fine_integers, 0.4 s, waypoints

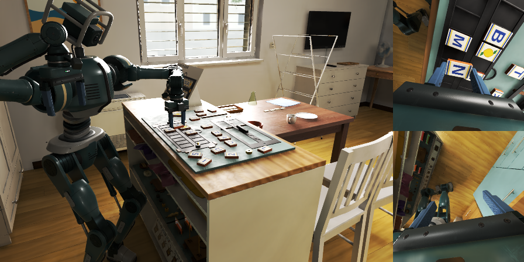R 301 -361 297, 0 0 -100, 0 -100 0, 110. L 396 193 70, 0 0 -100, 57 82 0, 55. Base. Camera 966 -964 522, -35 87 -36, 93 37 0
30119,-36127,29723,31415,-25,12,11000,39593,19262,7049,-9357,-29989,46,5519,0,0,0

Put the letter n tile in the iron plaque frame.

30128,-36110,29698,31420,-24,9,11000,40247,16041,5251,-11093,-29347,83,4928,4,2,0
